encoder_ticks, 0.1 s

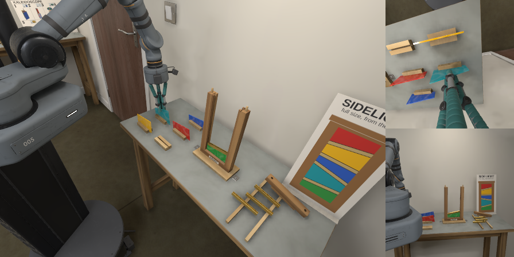R joints -93 28 48 106 -29 32 163, 254 473 63, 15 -7 -99, -99 -6 -15, 8. Torso joints 786. Base. Camera 627 -220 591, -23 74 -63, 94 34 7
993,2364,2598,3253,1714,2408,3902,8,786,0,0,2048

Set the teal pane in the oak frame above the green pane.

995,2362,2558,3274,1721,2428,3882,7,786,0,0,2048
